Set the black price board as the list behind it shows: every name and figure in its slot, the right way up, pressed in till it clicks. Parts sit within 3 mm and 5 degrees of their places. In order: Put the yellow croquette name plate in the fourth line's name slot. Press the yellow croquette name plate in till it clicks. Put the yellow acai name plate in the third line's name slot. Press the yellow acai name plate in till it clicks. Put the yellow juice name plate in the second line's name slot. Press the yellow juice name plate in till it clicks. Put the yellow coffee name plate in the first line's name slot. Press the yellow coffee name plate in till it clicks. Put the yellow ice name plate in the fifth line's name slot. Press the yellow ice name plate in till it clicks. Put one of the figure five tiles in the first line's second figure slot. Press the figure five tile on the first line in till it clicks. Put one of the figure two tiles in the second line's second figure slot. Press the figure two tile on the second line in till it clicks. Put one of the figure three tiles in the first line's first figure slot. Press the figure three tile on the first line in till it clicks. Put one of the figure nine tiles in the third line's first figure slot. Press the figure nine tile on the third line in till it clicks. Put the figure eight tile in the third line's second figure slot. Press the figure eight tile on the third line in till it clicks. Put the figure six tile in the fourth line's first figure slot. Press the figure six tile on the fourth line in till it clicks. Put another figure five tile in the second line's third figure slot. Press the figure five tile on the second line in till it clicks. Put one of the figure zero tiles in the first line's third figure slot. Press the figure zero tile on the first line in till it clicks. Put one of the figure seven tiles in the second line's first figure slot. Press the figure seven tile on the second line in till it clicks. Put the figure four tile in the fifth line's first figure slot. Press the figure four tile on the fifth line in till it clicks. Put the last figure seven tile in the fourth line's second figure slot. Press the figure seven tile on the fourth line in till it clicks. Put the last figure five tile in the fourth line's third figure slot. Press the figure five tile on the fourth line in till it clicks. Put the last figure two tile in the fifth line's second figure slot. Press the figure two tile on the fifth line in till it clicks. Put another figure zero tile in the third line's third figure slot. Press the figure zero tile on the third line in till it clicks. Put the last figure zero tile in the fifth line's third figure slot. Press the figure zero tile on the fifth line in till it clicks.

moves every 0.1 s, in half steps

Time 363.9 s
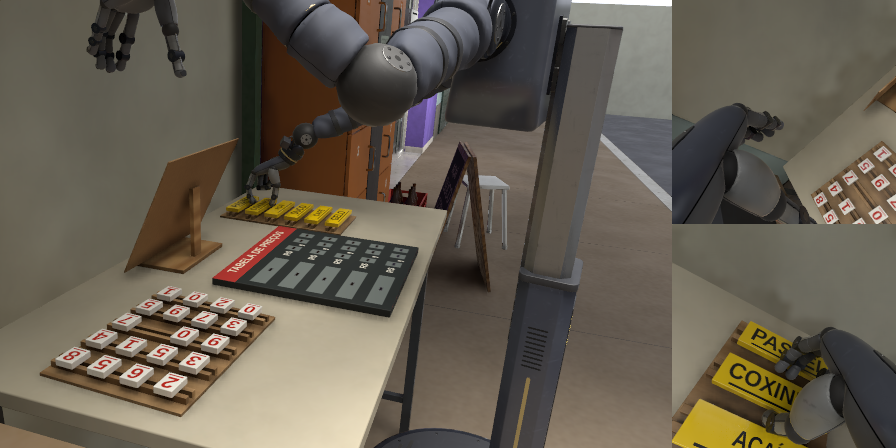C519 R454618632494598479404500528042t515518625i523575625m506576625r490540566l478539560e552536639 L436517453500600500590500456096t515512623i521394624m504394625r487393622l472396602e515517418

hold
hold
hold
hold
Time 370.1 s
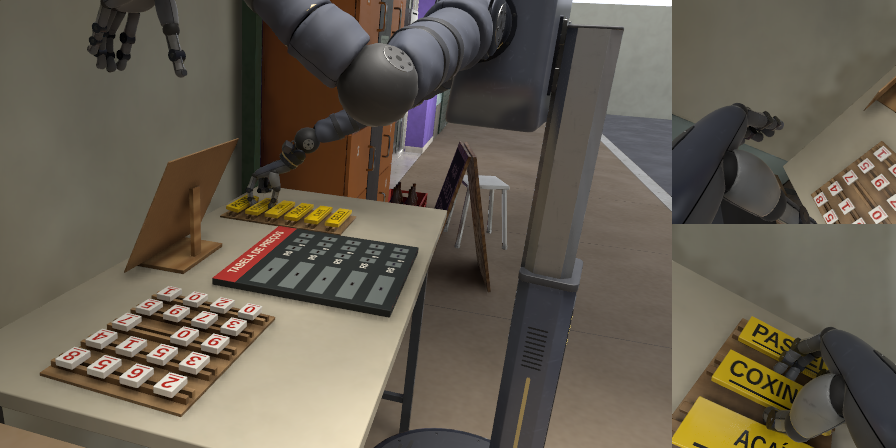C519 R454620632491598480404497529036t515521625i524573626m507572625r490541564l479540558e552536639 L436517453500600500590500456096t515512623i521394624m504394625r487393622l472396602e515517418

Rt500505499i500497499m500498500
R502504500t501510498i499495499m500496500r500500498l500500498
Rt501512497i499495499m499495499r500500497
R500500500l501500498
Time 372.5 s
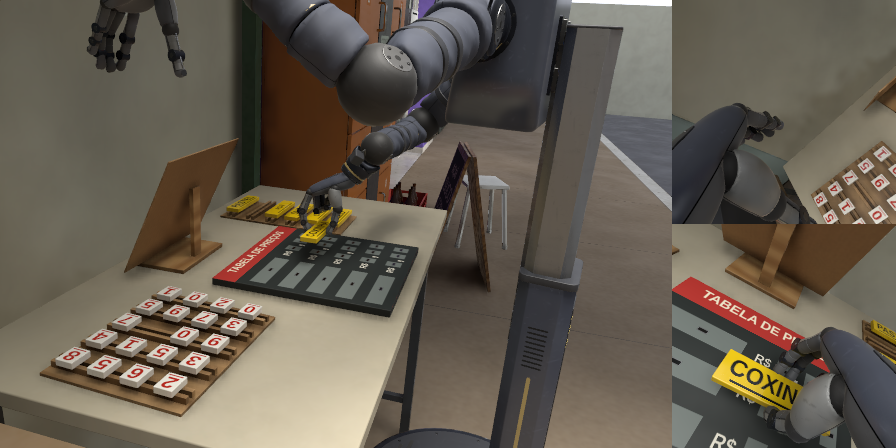C519 R498607547492598480404497527034t515522624i524571625m506571625r490542556l478542551e561556625 L436517453500600500590500456096t515512623i521394624m504394625r487393622l472396602e515517418

R549502406e495530432
R549500408e496528428
R549500408e498526426
R549502406e500524422
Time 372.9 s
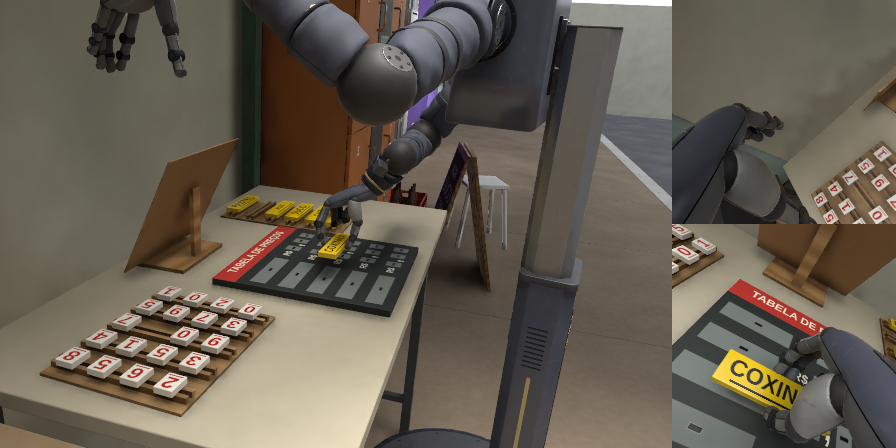C519 R509607526492598480404498527034t515522624i524571625m506571625r490542556l478542551e560563609 L436517453500600500590500456096t515512623i521394624m504394625r487393622l472396602e515517418

R549506408e518530416
R546512414e548540414
R533524439e557536433
R519532466e547524460
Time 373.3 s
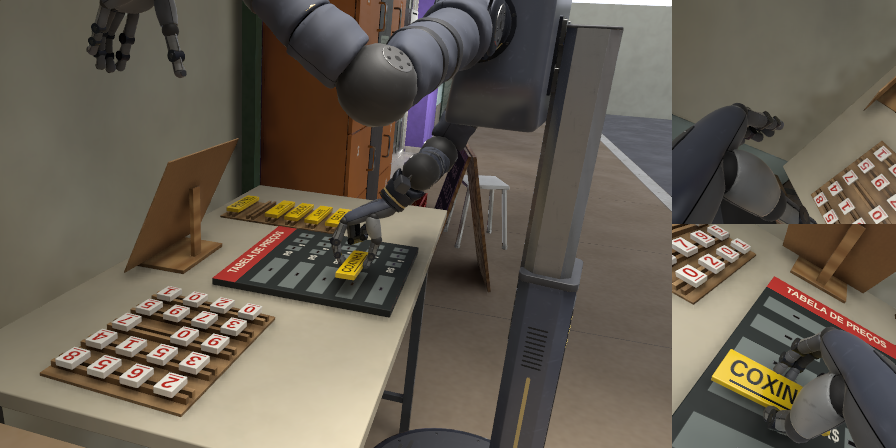C519 R517611510492598480404498527034t515522624i524571625m506571625r490542556l478542551e568570592 L436517453500600500590500456096t515512623i521394624m504394625r487393622l472396602e515517418

R507524487e527512484
hold
hold
hold
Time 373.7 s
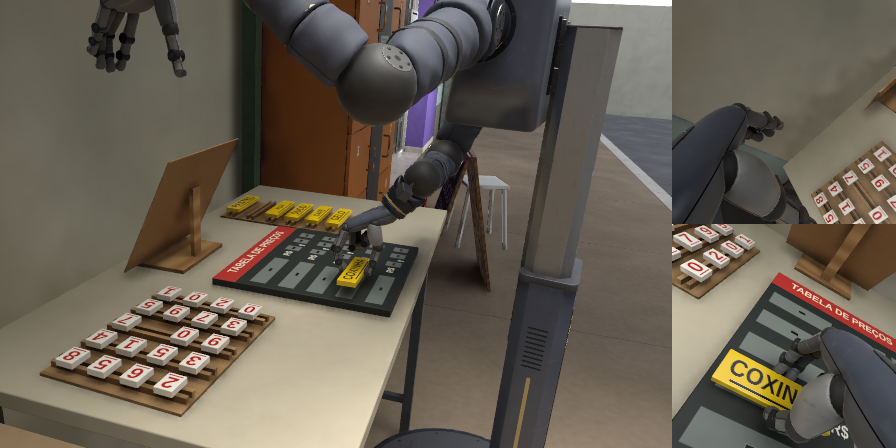C519 R517613509492598480404498527034t515522624i524571625m506571625r490542556l478542551e572572589 L436517453500600500590500456096t515512623i521394624m504394625r487393622l472396602e515517418

R496500502e506502502
R494500504e510504501
R496502504500498500500e508504501
R498500504
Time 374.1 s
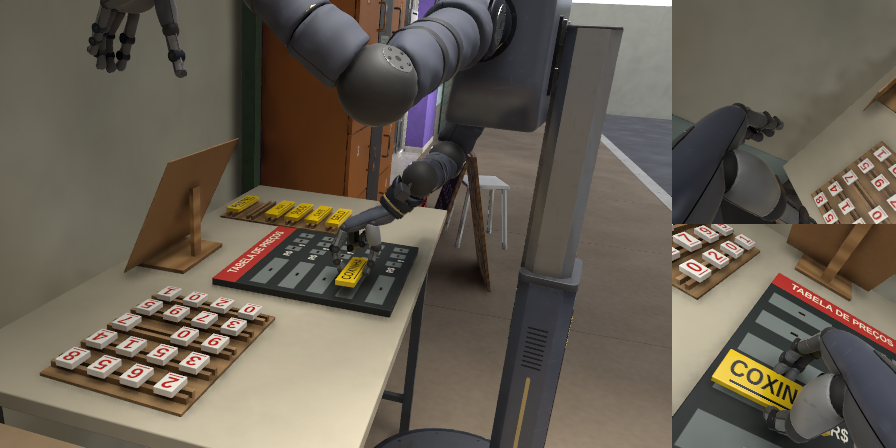C519 R517614510492598480404498526034t515522624i524571625m506571625r490542556l478542551e573572589 L436517453500600500590500456096t515512623i521394624m504394625r487393622l472396602e515517418

hold
hold
R500506500
R500514500500502500500e515506493
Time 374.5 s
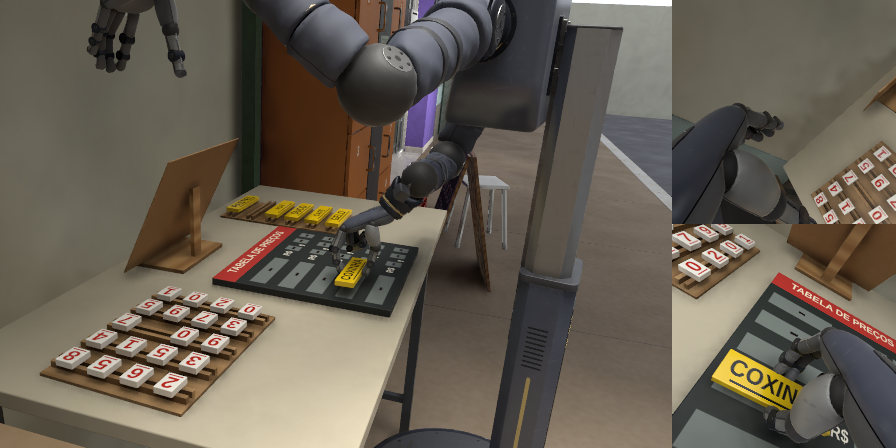C519 R516614510492598480404498527034t515522624i524571625m506571625r490542556l478542551e573572590 L436517453500600500590500456096t515512623i521394624m504394625r487393622l472396602e515517418

R502518500e523508490
R502516500e521506492
R500514500
R500514500
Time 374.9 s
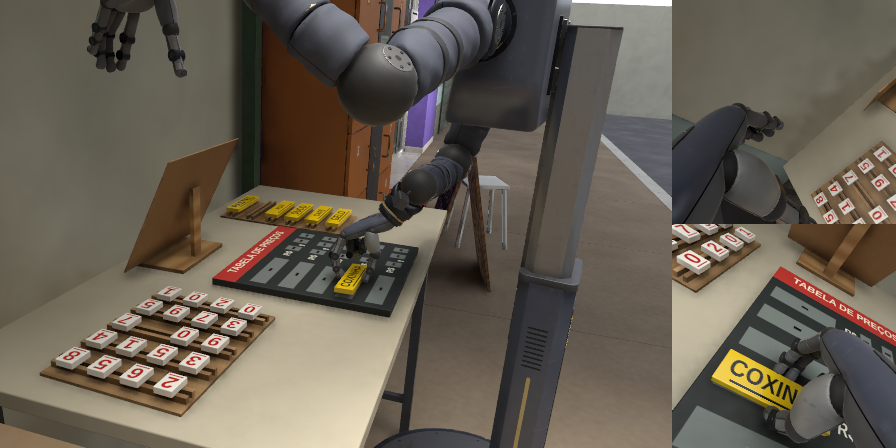C519 R516618510492598480404498527034t515522624i524571625m506571625r490542556l478542551e577573588 L436517453500600500590500456096t515512623i521394624m504394625r487393622l472396602e515517418

hold
hold
hold
Rt501506499i500498500
Rt500502500i500499500m500499500
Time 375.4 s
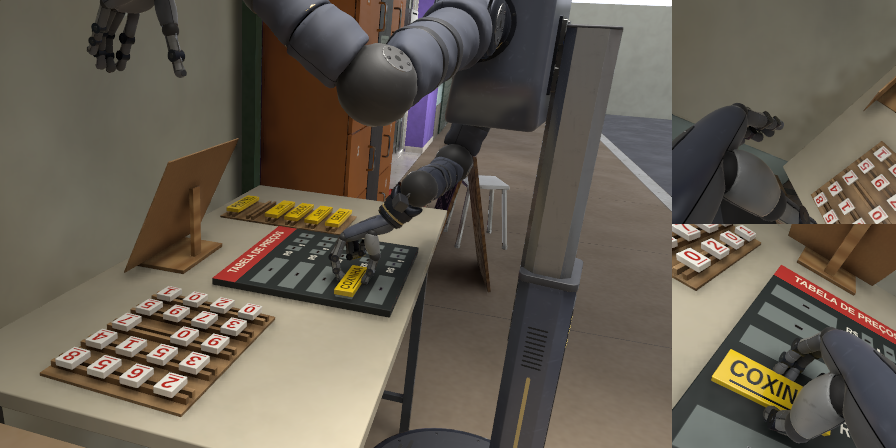C519 R516619510492598480404498527034t515522624i524572625m506571625r490542556l478542551e577574588 L436517453500600500590500456096t515512623i521394624m504394625r487393622l472396602e515517418

Rt500499500i500501500m500501500
R500500500t500498500i500502500m500502500
Rt500497500i500503500m500503500
hold
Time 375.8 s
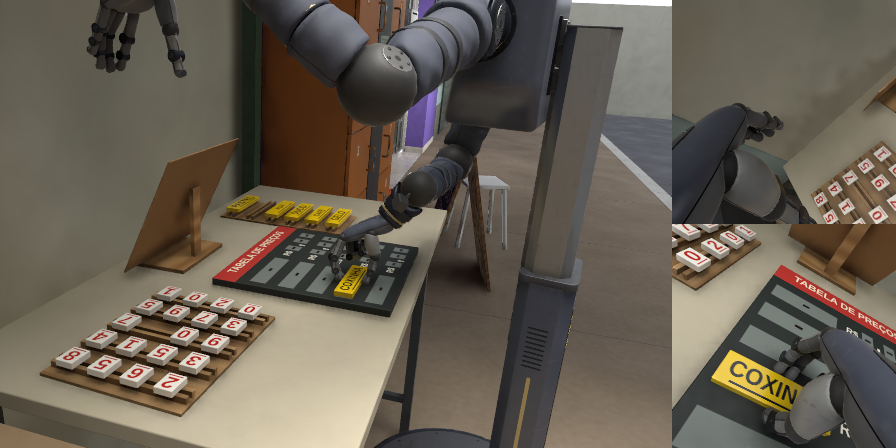C519 R516619510492598480404498527039t515520624i524574626m507573625r490542556l478542551e577574588 L436517453500600500590500456096t515512623i521394624m504394625r487393622l472396602e515517418

Rr500499502l500499501
Rm500501500r501497503l500499504
Rr500498506l500499503
Rr500499504l501499505
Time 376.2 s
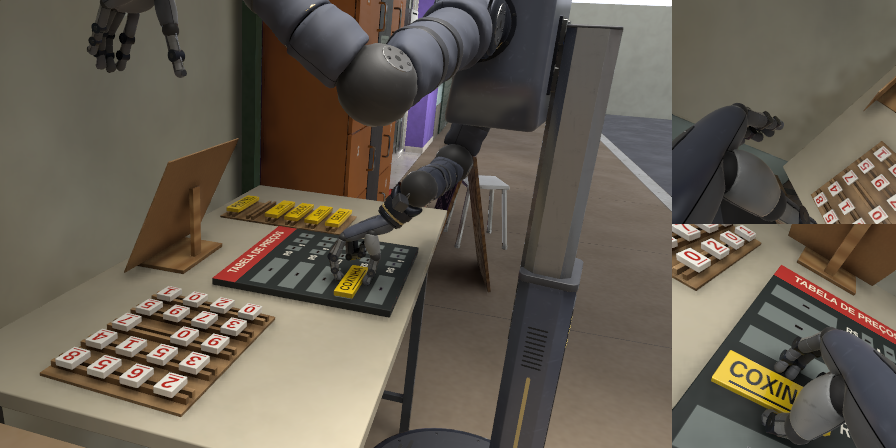C519 R516619510492598480404498527042t515518624i524575626m507575625r490540559l478540554e577574588 L436517453500600500590500456096t515512623i521394624m504394625r487393622l472396602e515517418

R500496500r500500503l501499504
R500482500r500500502l501499504
R496470502500500502500r500500502
R477478508503500508500r500500502
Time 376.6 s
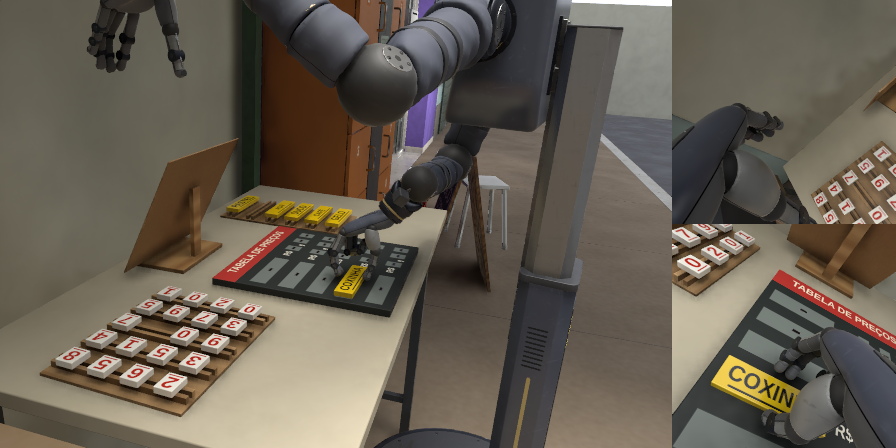C519 R516615510491598480404497527042t515518624i524575626m507575625r490540563l479539559e577573588 L436517453500600500590500456096t515512623i521394624m504394625r487393622l472396602e515517418

R459494511503500514500r500500502l500500501
R469512508503500512500r500500502
R488524505
R500528500
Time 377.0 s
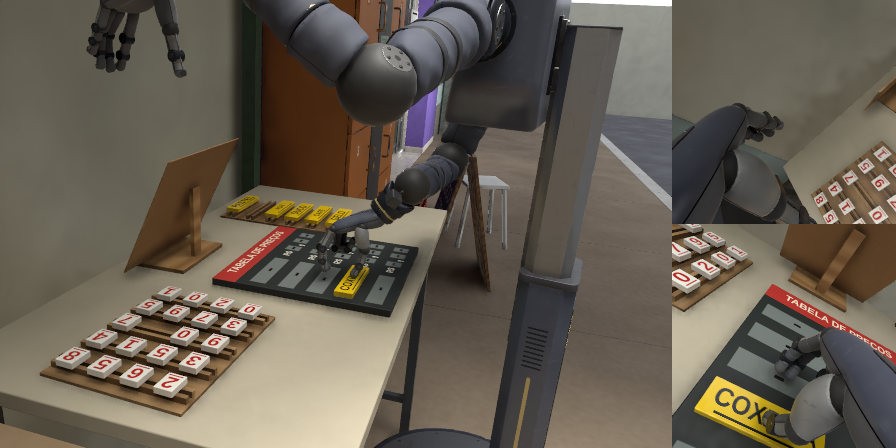C519 R510615512484597481404490527043t514518624i524575626m507575625r490540566l479539560e575573588 L436517453500600500590500456096t515512623i521394624m504394625r487393622l472396602e515517418

R502538502e500502502
R500538504
Rt502499501
Rt502498502
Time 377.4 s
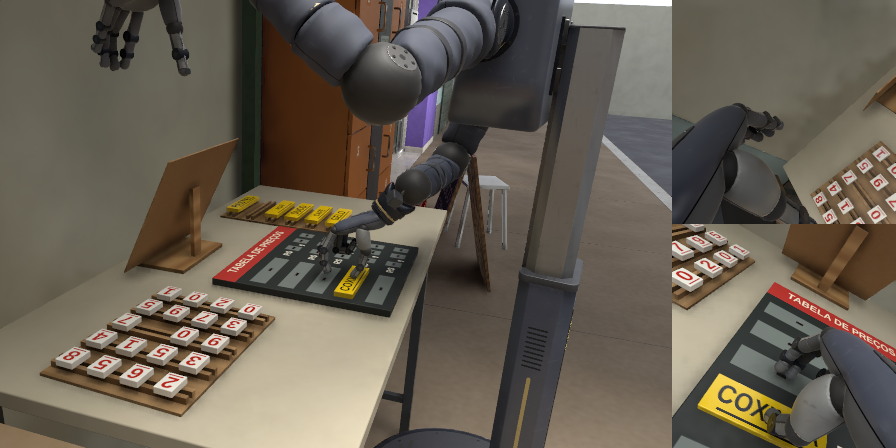C519 R510616511485597480404491526040t514520623i524575626m507575625r490540566l479539560e574573588 L437517454500600500590500456096t515512623i521394624m504394625r487393622l472396602e515517418

Rt503498502
R498530506t503498502
R498506506
R495478510t503497502
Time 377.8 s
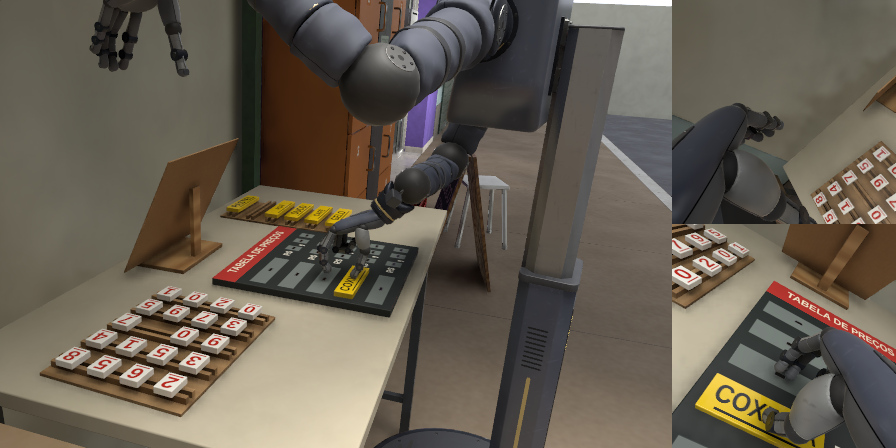C519 R510616512486597481404492527040t516520625i524575626m507575625r490540566l479539560e574573588 L436517453500600500590500456096t515512623i521394624m504394625r487393622l472396602e515517418

R485456535500502502500
R475450566t499500500e486490559
R471468592500500500500t498501499e488486577
R466484605e496484585
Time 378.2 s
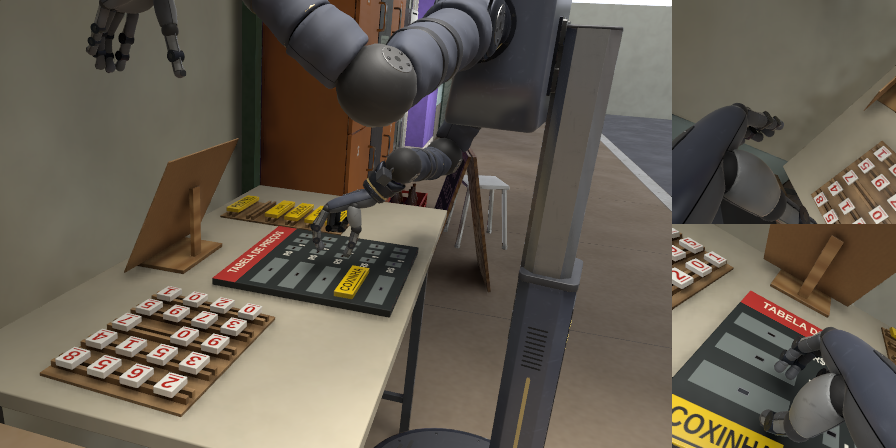C519 R505607524486597481404491527042t516518625i524575626m507575625r490540566l479539560e572571599 L436517453500600500590500456096t515512623i521394624m504394625r487393622l472396602e515517418

R460496607500500498500e500482584
R460500605e502478582
R460500603498500498500e506474578
R462500605498500496500e506472574
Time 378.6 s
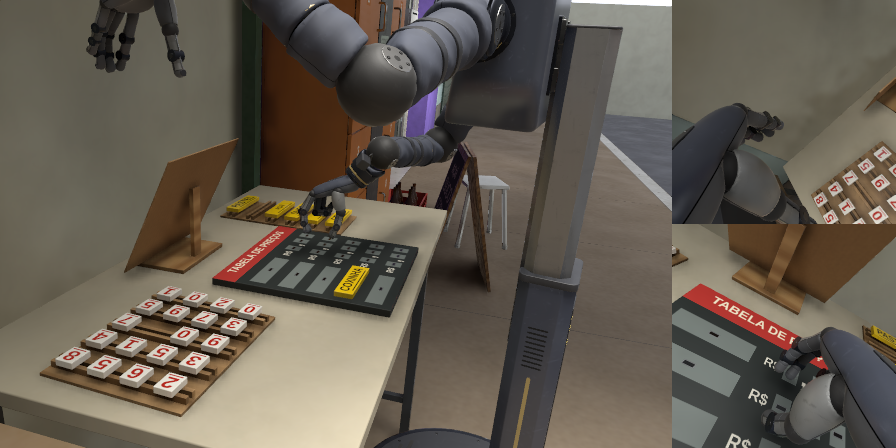C519 R497607548487597481404493527042t515518625i524575626m507575625r490540566l479539560e573567617 L436517453500600500590500456096t515512623i521394624m504394625r487393622l472396602e515517418

R464500607e505470570
R462500607500500498500e505466566
R460502605500500498500e505464560
R460502605500502498500e504464556
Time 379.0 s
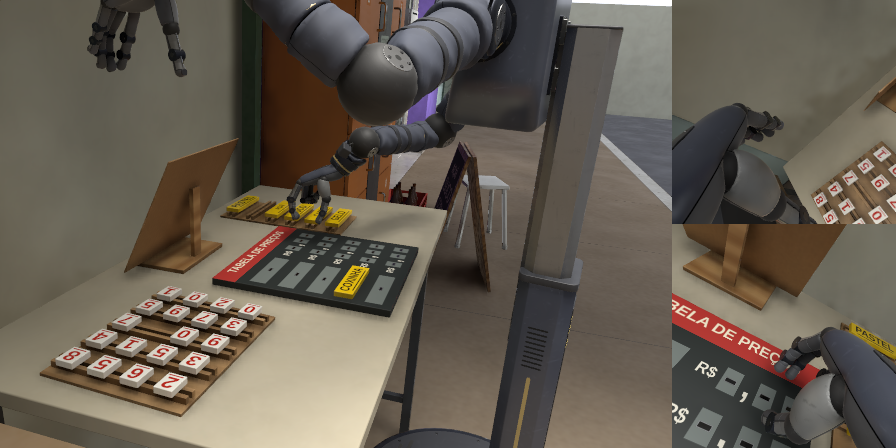C519 R488607571489597480404495527042t515518625i524575626m507575625r490540566l479539560e574559632 L436517453500600500590500456096t515512623i521394624m504394625r487393622l472396602e515517418

R462500605500502498500
R462500605500500498500
R462500605498500498500
R462500605498500498500
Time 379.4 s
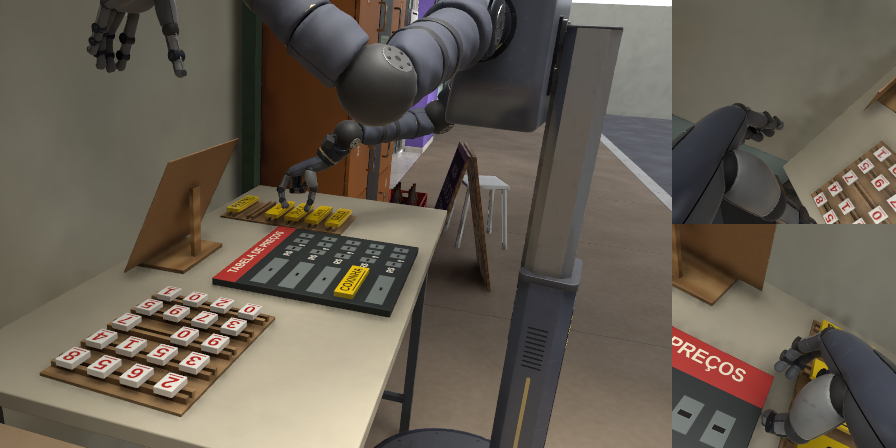C519 R480607594491597480404497528042t515518625i524575626m507575625r490540566l479539560e575551642 L436517453500600500590500456096t515512623i521394624m504394625r487393622l472396602e515517418

R462500605500500498500
R462502607500500496500e486460529
R462506605e482460523
R463512599500502498500
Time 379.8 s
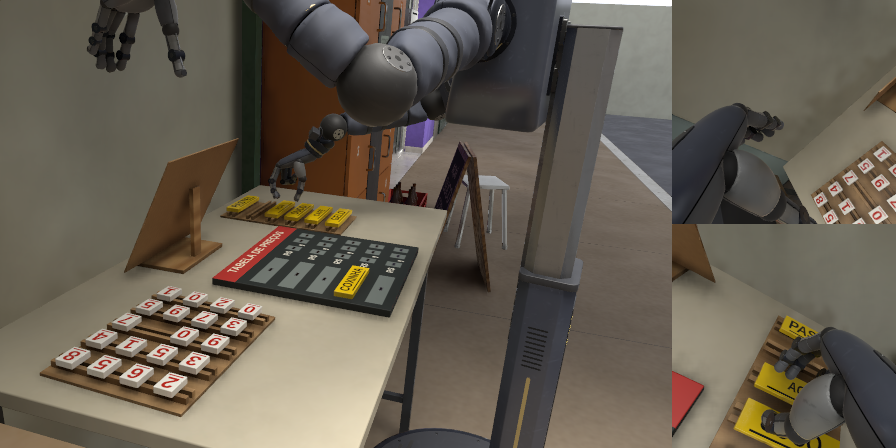C519 R472608618493597479404499528042t515518625i524575626m507575625r490540566l479539560e572543649 L436517453500600500590500456096t515512623i521394624m504394625r487393622l472396602e515517418

R475526570
R485536539
R495526514
R500510504
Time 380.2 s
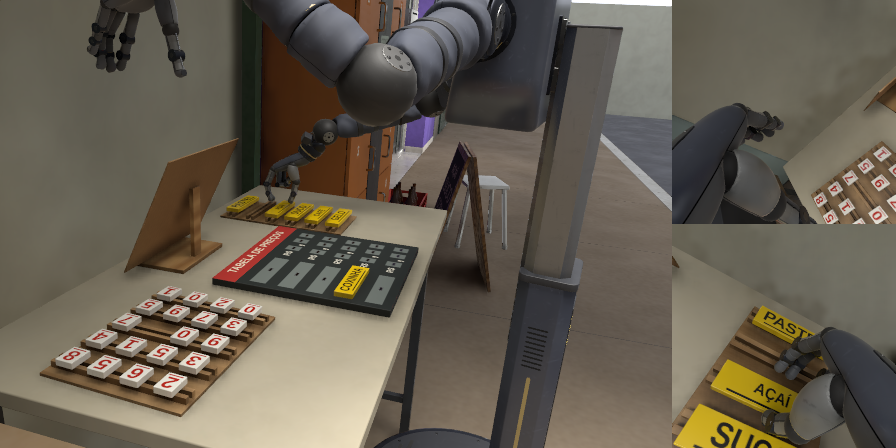C519 R468613629494598479404500528042t515518625i524575626m507575625r490540566l479539560e569542648 L436517453500600500590500456096t515512623i521394624m504394625r487393622l472396602e515517418

hold
hold
R498514498
R496528498500498500500
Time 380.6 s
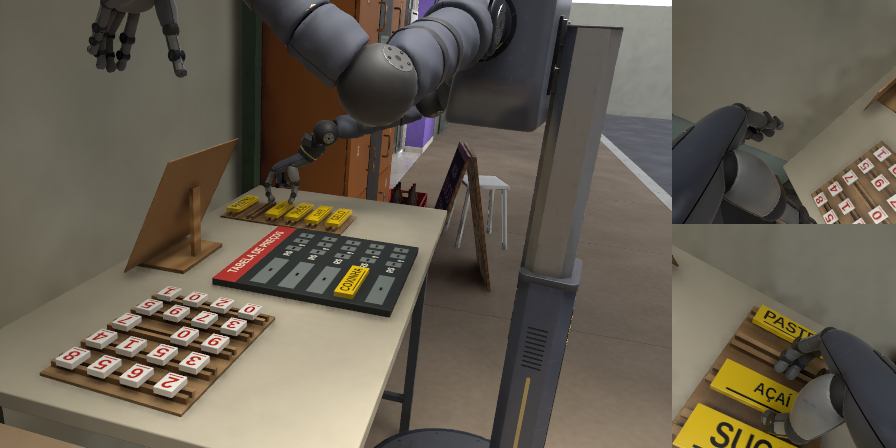C519 R467615628494598479404500528042t515518625i524575626m507575625r490540566l479539560e569543647 L436517453500600500590500456096t515512623i521394624m504394625r487393622l472396602e515517418

R498530498
R500520500
R500510500
hold
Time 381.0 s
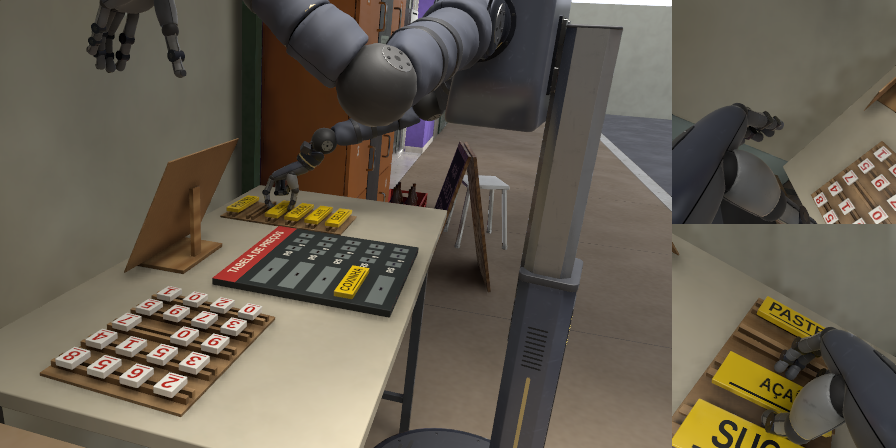C519 R467619628494598479404500528042t515518625i524575626m507575625r490540566l479539560e568544645 L436517453500600500590500456096t515512623i521394624m504394625r487393622l472396602e515517418

hold
hold
R500502500t500505500i500495500m500495500
R500504500t500506500
R502504500i500494500m500495500
